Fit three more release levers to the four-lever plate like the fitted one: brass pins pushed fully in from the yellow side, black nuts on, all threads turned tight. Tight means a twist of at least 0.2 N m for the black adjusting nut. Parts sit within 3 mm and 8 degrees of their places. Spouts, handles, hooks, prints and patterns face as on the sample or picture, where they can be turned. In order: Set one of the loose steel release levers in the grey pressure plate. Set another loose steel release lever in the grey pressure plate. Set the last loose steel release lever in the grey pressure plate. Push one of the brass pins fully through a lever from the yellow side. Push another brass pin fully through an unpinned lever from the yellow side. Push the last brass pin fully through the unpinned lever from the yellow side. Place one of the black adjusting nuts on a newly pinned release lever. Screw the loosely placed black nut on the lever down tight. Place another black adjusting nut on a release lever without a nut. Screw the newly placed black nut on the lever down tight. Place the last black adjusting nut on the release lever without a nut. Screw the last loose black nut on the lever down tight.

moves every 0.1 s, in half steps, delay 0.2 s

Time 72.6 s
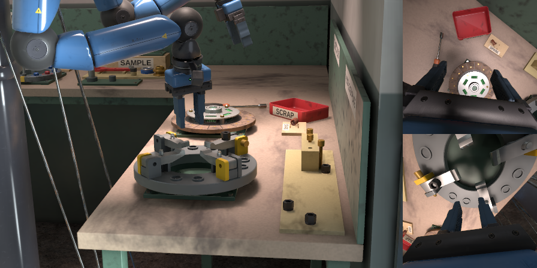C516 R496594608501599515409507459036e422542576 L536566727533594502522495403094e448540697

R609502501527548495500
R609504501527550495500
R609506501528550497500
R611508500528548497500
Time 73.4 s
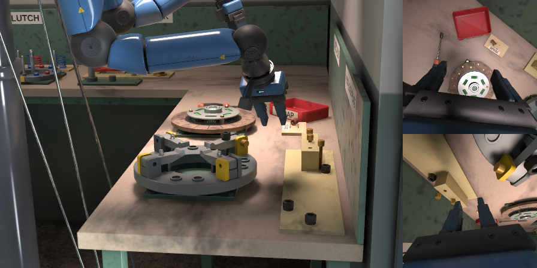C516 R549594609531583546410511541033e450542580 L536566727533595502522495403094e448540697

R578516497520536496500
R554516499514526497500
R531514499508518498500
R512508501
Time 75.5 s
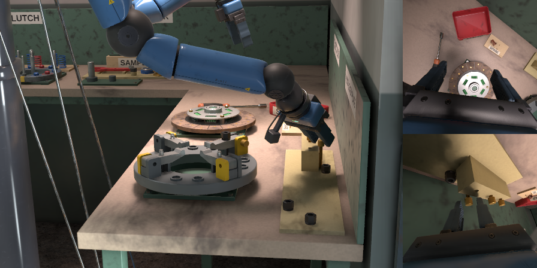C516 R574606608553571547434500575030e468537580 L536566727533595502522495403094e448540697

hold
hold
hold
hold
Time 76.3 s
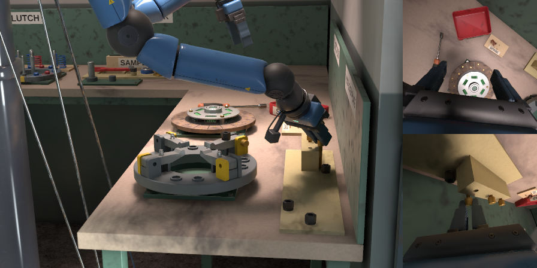C516 R574606608553571547434500575014e467537580 L536566727533595502522495403094e448540697

R491442496503506505500
R483440489509514513500
R459458474521532527500
R440478460531548538500
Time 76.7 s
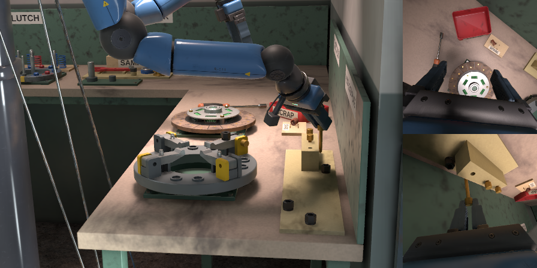C516 R573594607553571546435498576014e463539580 L536566727533595502522495403094e448540697

R425490449538558546500
R421492445540564549500
R421494445540566549500
R419496446542566548500
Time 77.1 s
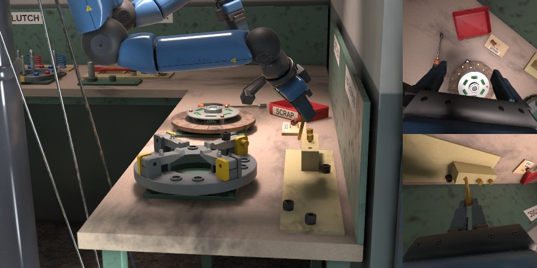C516 R561588599548575545469467589014e453541578 L536566727533595502522495403094e448540697

R419498446542566548500
R419500446542568548500
R419502446542568548500
R419504446542568548500
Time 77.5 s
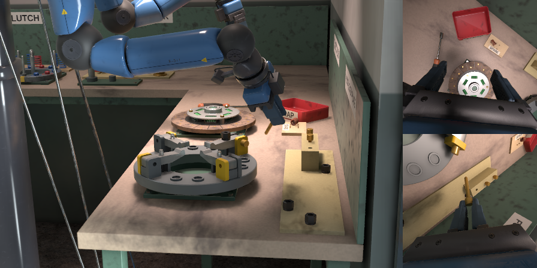C516 R543587587542578546530440575014e441543578 L536566727533595502522495403094e448540697

R421506445543568550500
R422508447544566549500
R420512448543566547500
R422516447543566547500
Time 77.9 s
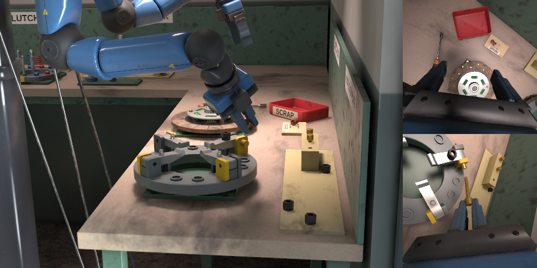C516 R528587576538578549575443533014e432543581 L536566727533595502522495403094e448540697

R422522447544566549500
R424528447546566548500
R429540452546564548500
R440552460545560546500
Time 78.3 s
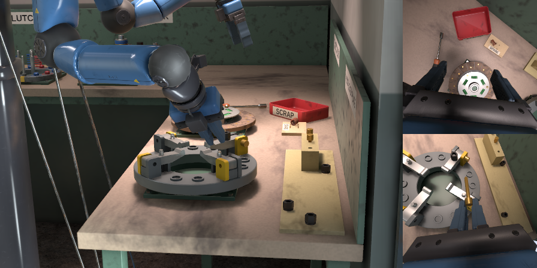C516 R508591562536574556592479467014e430543585 L536566727533595502522495403094e448540697

R461560473540552542500
R482560487534542534500
R499542498521528523500
R507520505510514510500
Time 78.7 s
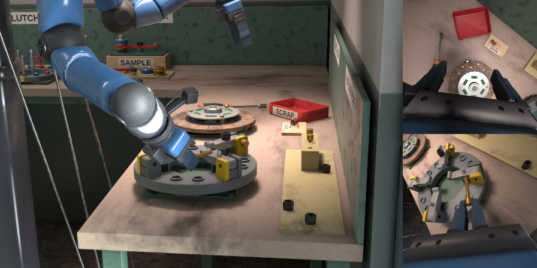C516 R496601554539567563567526431014e433543583 L536566727533595502522495403094e448540697

R506508506503506505500
hold
hold
hold
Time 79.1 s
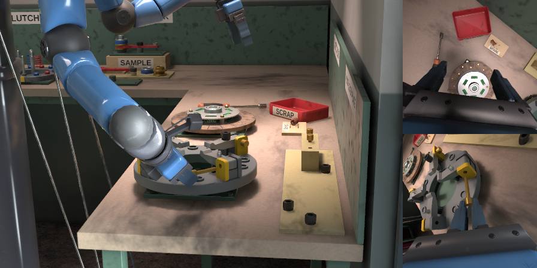C516 R496607554540565565553541426014e434543581 L536566727533595502522495403094e448540697

R502498499
R505498502501500497500
R508498502
R509498504
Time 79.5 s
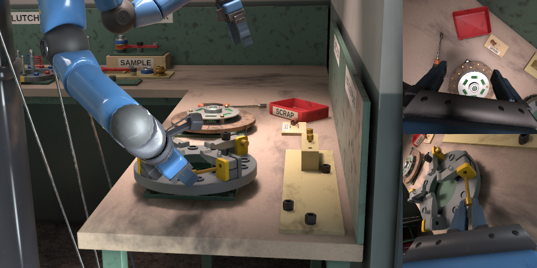C516 R496607554540565564553541426014e434543581 L536566727533595502522495403094e448540697

R508498507
R508498507
R508498507
R514500509
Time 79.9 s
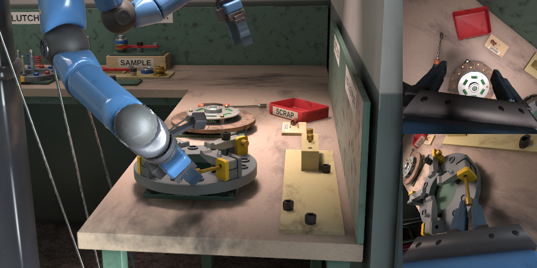C516 R498607555541565564553540426014e434543581 L536566727533595502522495403094e448540697

R516500512
R518500513
R522500516
R526500518
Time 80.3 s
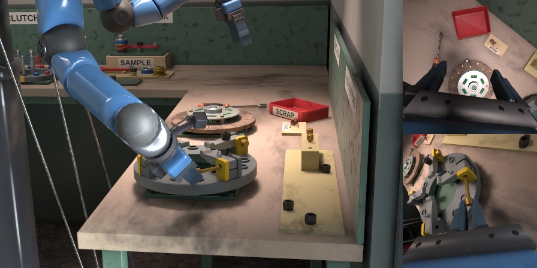C516 R498607555540565564553540426014e434543581 L535565726533594502522495403094e448540697

R527502522
R528504523
R528504523
R529506525
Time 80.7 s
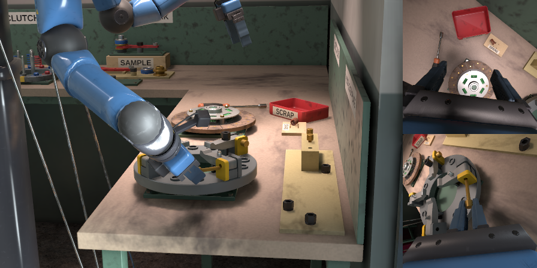C516 R500606556540565564553540426015e434543581 L535565726533594502522495403094e448540697

R529506525
R528504523
R528504523
R529504525
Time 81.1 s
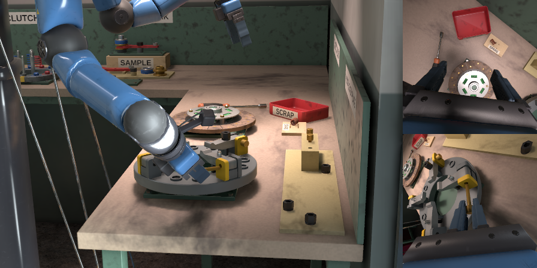C516 R502606557540565564553540426015e434543581 L535565726533594502522495403094e448540697

R506502503500500500500
hold
hold
hold
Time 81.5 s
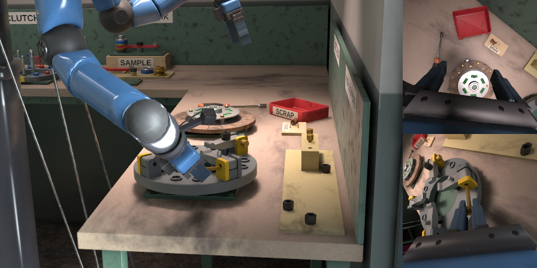C516 R502606557540565564553540426014e434543581 L535566727533594502522495403094e448540697

hold
hold
R513500511
R517500516
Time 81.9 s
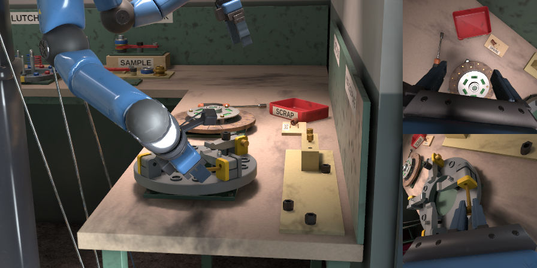C516 R502606557540566564553540426014e434543581 L536566727533594502522495403094e448540697

R521500518
R526502520
R530502522
R535504527
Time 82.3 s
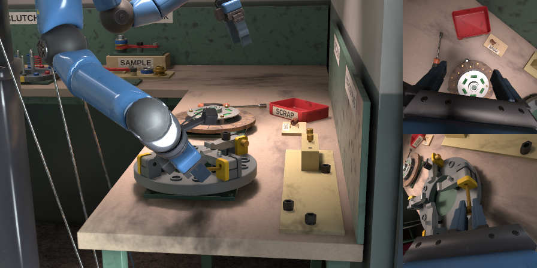C516 R502606557539566564553540425014e434543581 L535565726533594502522495403094e448540697

R533506528
R537508530
R541508535
R548508538
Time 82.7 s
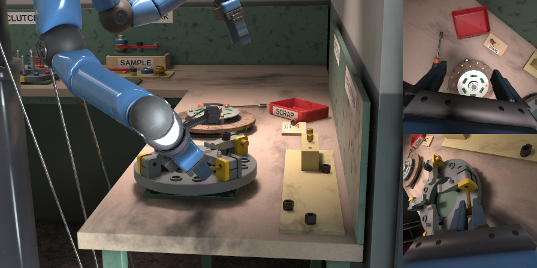C516 R504605557539567564553540425015e434543580 L535565725533594502522495402094e448540696

R513502507498500501500 B500500500
R511504508
hold
hold
